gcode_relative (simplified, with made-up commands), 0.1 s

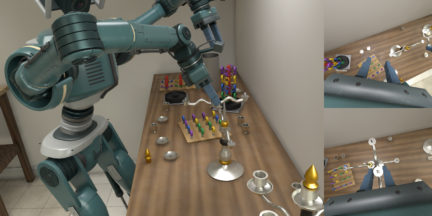R 494 -16 1089, 42 19 -89, 40 -92 -1, 27. L 437 262 1183, 41 -10 -91, -25 -97 0, 39. Base. Camera 684 -807 1439, -38 83 -41, 92 37 -10

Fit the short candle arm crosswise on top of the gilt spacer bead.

T1 G91 G1 X2.8 Y1.8 Z0.2 A-0.1 B0.2 C-0.8 S0.0
